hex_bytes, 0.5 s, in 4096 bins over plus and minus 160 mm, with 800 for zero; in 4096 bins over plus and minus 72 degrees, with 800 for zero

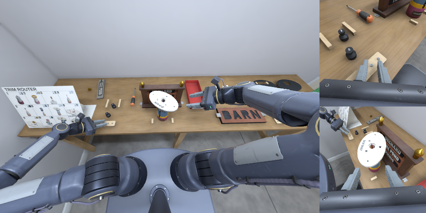R 163 448 335, -73 62 29, 37 0 93, 60. L -384 671 313, 56 64 52, 68 0 -74, 22. Base. Head -3 56. Camera 729, 0 83 55, 100 0 0

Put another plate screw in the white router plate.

80080080080080080075280D804812800800800CD7800800800800800
